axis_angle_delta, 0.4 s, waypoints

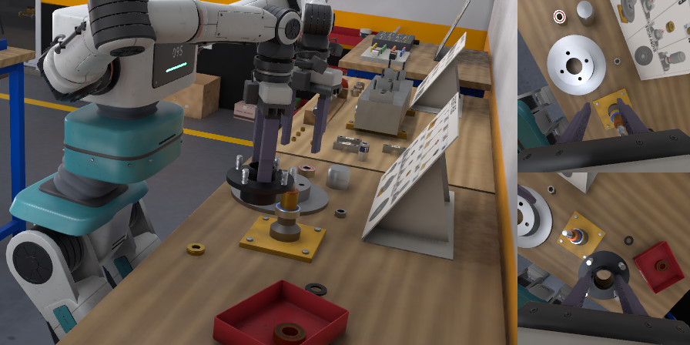R 406 -174 198, -1 0 -100, 48 -88 0, 56. L 418 65 184, 0 0 -100, 97 -23 0, 62. Base. Camera 733 -1310 625, -26 90 -35, 94 31 10

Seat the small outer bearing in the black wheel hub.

right position: 2.3 12.3 4.1; rotation: 0.02 -0.03 1.00 16.0; gripper: 4.2
left position: -2.1 14.0 -3.5; rotation: 0.76 0.65 -0.05 0.4
base: 0.0 0.0 0.0
